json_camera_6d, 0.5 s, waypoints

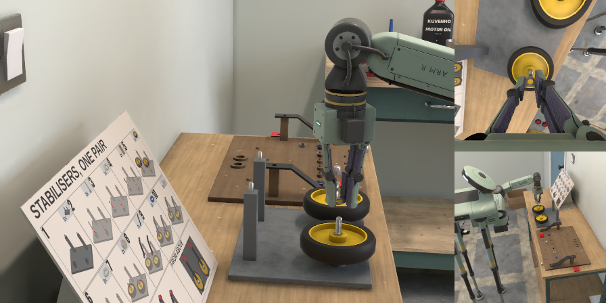R 182 69 1164, -1 95 30, 98 -6 21, 18. Base. Camera 551, 0 -95 -30
{"arm": {"position": [0.182, 0.069, 1.164], "rotation": [-0.222, -0.296, 0.929, 0.975, -0.061, 0.213], "gripper": 0.018}, "base": [0.000, 0.000, 0.000]}

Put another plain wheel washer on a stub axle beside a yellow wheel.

{"arm": {"position": [0.183, 0.092, 1.173], "rotation": [-0.221, -0.296, 0.929, 0.975, -0.061, 0.213], "gripper": 0.013}, "base": [0.000, 0.000, 0.000]}
